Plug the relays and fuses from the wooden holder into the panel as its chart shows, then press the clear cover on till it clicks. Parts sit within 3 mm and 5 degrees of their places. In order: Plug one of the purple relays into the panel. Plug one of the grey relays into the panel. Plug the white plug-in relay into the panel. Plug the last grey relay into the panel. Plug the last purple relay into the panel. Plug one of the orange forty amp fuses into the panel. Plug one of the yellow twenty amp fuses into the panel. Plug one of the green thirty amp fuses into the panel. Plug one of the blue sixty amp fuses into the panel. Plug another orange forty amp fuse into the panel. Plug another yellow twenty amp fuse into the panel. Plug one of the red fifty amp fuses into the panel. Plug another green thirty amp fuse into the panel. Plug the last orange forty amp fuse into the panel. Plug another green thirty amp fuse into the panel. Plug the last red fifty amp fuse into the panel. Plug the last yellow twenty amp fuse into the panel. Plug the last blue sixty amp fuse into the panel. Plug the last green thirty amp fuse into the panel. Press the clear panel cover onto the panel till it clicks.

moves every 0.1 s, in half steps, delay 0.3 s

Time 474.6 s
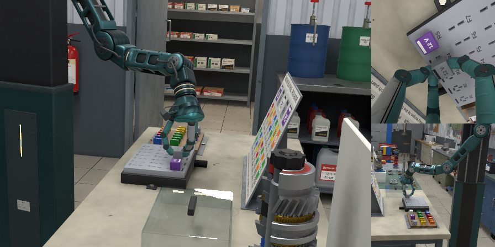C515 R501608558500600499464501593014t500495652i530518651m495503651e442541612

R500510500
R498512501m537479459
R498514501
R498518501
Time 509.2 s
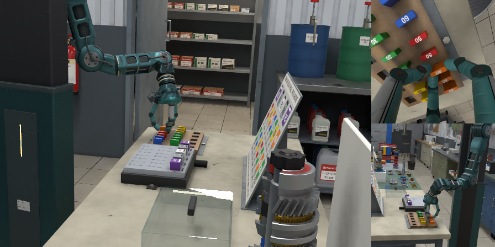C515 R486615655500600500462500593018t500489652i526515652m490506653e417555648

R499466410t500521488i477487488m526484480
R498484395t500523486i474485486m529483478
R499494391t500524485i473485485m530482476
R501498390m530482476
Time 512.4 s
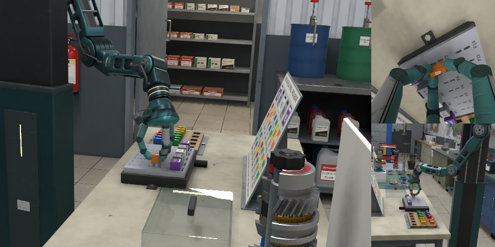C515 R485609549503600500462501592018t500489652i525514651m490506653e430546612

R498512501499500498500t499520489i479489490m524482481
R498514501501500496500t499522487i476487488m526480478
R498516501501500496500t499524485i474486486m529479475
R496518501501500496500t499524486i474486487m529479476
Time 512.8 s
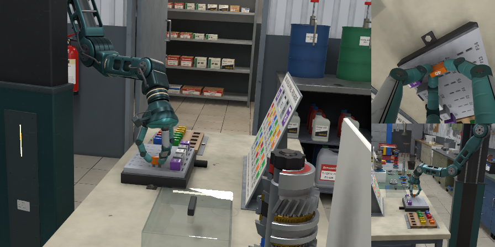C515 R485610549504600499461502592018t500489652i525514651m490506653e430546612

R496520501500500494500t499524486i475486488m529479476
R496522501t499524486i475487488m528479477
R499522503499500498500t499524485i475487488m528479476
Rt499524485i475487488m528479476
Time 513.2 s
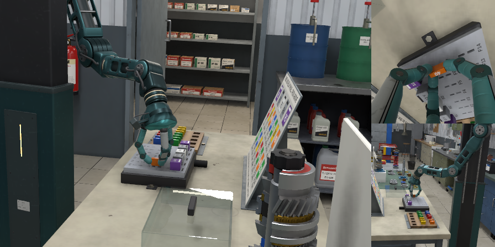C515 R485611549508600499461504592017t500490652i524514651m490506653e429547613

R498510501501500502500t499524485i475487488m528479476
R500504500502500506500t499524485i476487488m528479476
R500502500502500506500t498524486i476487489m528479476
R500500500501500504500t498524485i476487489m529478475
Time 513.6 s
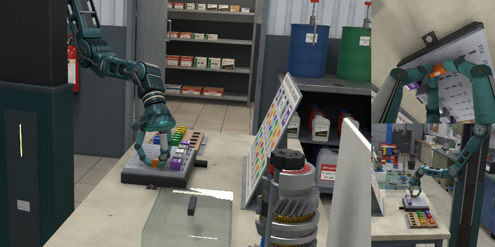C515 R485612549509600498461505592017t500490652i524514650m490506653e428548613

Rt498524485i476487489m528479476
Rt498524485i476487488m529479475
Rt498519489i483491493m523481482
Rt498518490i484492494m521482483
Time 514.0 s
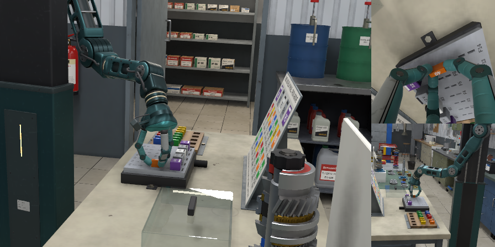C515 R485612549506600499461503592017t500490652i524514651m490506653e429547613

Rt500500498i503502500m505495496
Rt500492499i507504499m494504500
Rt500492498i506504498
Rt500492498i507504499m494504500
R500498500t500498501i504502501m498501500
Rt500502502i501501502m501499500
Rt500504502i499500502
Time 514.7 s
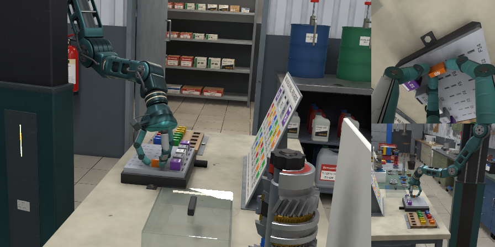C515 R485612549506600499461503592028t500483651i530517650m486508652e429547613

Rm502499500
hold
Rt500501500
Ri500500501
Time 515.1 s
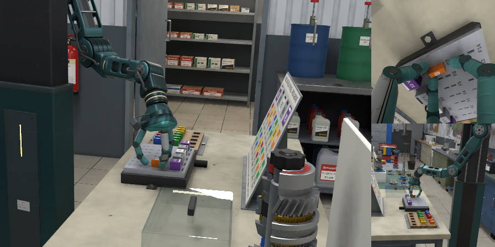C515 R485612549506600499461503592032t500482652i533519651m485509653e429547613

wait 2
R500492500
R500482500
R501466504
R502456512
R505458540
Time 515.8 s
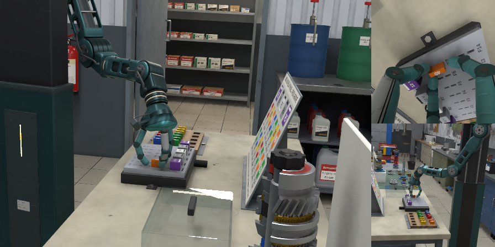C515 R485612549506600499461503592030t500484652i532519653m486508653e429547613

R510470573501500502500
R514486592
R516496602
R517500606501502502500
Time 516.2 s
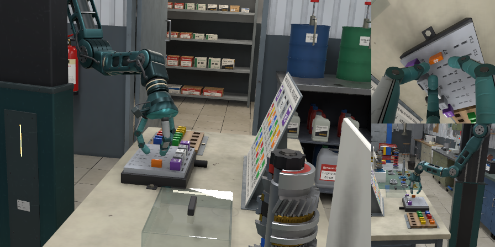C515 R485603553506600499461503592030t500484652i532519653m486508653e428549616

R517502606
R516502604503500503500
R516502604
R517500606
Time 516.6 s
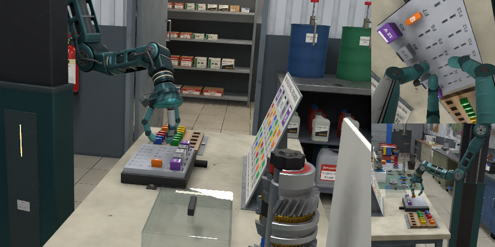C515 R488601574505600498462503592030t500484652i532519653m486508653e424553627

R517500606501500502500
R516500604501500504500
R516502604
R517502606
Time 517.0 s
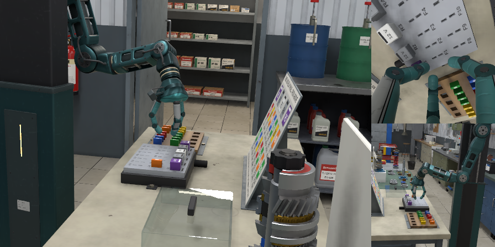C515 R492602597504600499462502592030t500484652i532519653m486508653e421554635

R517500606503500501500
R517500606
R516500602501502504500
R516504598
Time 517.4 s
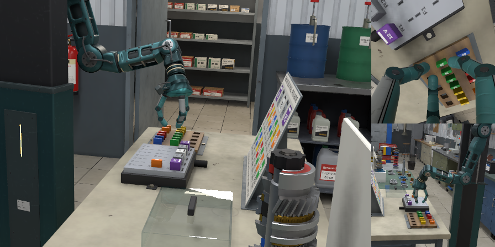C515 R495602619502600499462502593030t500484652i532519653m486508653e422555641

R516512590
R511530570
R508544548
R502550525
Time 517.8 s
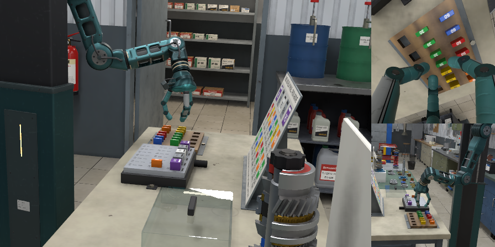C515 R499602642500600499463501593030t500484652i532519653m486508653e427553647

R501548508
R500542500
R501534497
R499522498
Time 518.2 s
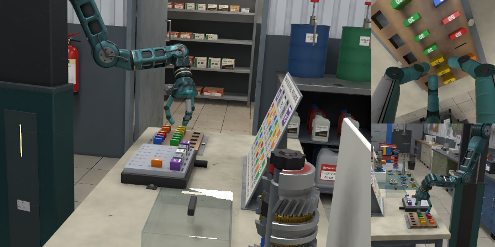C515 R500610653500600499463501593030t500484652i532519653m486508653e430551651

R500514500
R500506500
hold
hold
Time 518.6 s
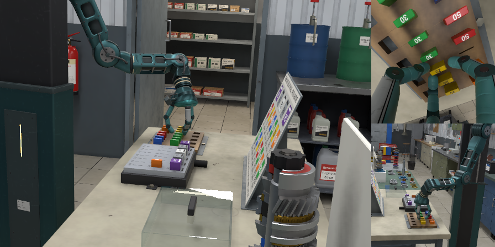C515 R500618653500600500463500593030t500484652i532519653m486508653e431551651

Rt500505500i495497500m504497500
hold
Rt500505500i495497500m505497500
Rt500500499i495497500m501500500
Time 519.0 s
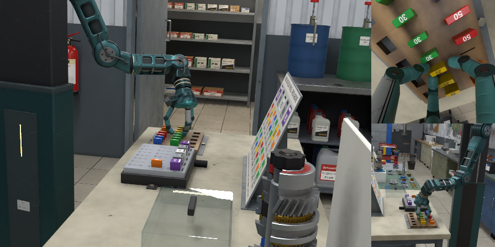C515 R500619653500600500463500593029t500484653i532519653m486508653e431551651

Rt500505498i495497498m506496497
Rt500514493i484491493m517490489
R500494500t500518490i479488489m522487484
R500484500
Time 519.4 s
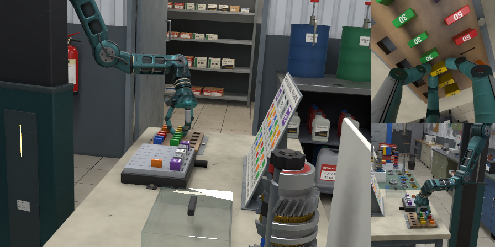C515 R500619653500600500463500593022t500487653i527516653m488507654e431551651

R500468500t500516491i481489491
R499452498i481489492
R497440484
R493436462t500517491i480488491m523486484
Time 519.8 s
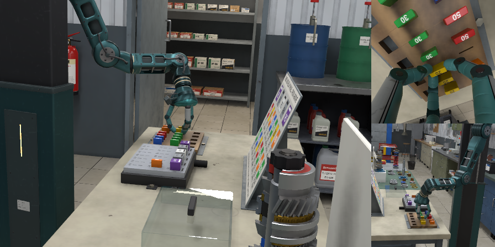C515 R500616653500600500463500593018t500490652i525515651m490506652e431551651

R489448432t500519489i477487489m525485481
R485468406t500521487i474485487m528483478
R485484393t500522486i473485486m529483477
R483494389m529483477
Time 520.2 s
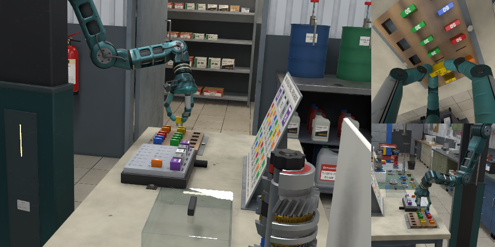C515 R500604647501600500463500593018t500490652i525515651m490506652e429552649

R483500389m529482477
R483502389
R483500389
R483498389
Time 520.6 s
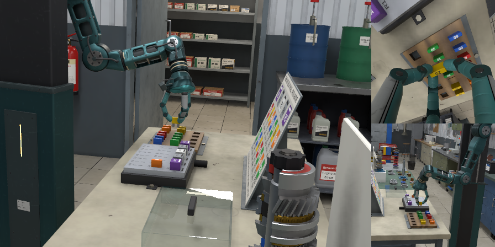C515 R496601624500600500463500593017t500490652i525514651m490506652e425554642

R483498389t500520488i477487488m526484480
R483500389t500521487i475486487m527483478
R482500390t499522486i474485486m528482477
R482498390m528482476
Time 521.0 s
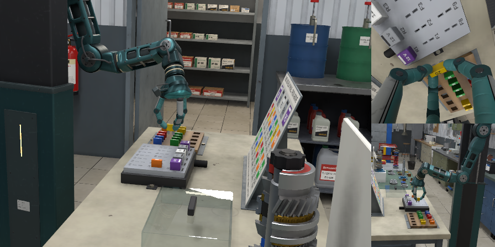C515 R493601600500600500463500593017t500490652i525514651m490506652e424554636

R483498394m528482476
R485500400m528482476
R487506412t499522486m528482477
R488514426t499522486m528482477
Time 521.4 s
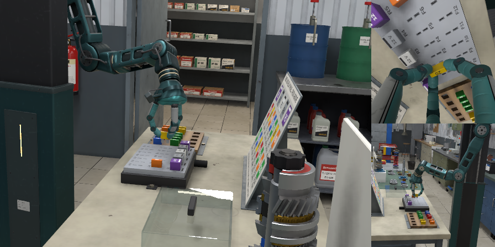C515 R489601577500600500463500593017t500490652i525514651m490506652e426552628

R491524450t499522486m528482477
R495530472t499522486m528481477
R499526490t499522486m528481476
R499518498t499520489i476487489m525483480
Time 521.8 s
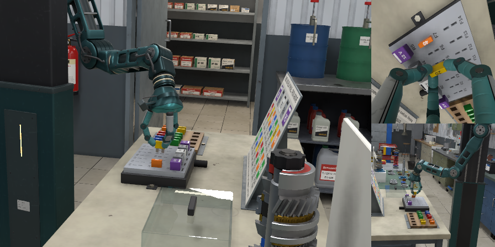C515 R486603559500600500463500593017t500490652i525514651m490506652e429549618

Rt499516491i482490492m520485485
R501504502t499516491i482490492m520485485
Rt499516491i482490492m520485485
R500500500t499516491i482490492m521485485
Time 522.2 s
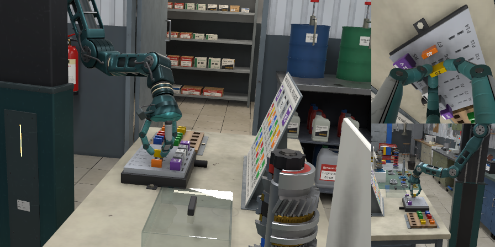C515 R486608556500600500463500593017t500490652i525514651m490506652e430548616

Rt499516491i482490492m520485485
R497502499501500496500t499516491i482490492m520484484
R497506499501498491500t499516491i482490492m521484484
R497508499501498491500t499516491i482490492m520484484
R498508501t499516491i482490492m520484484
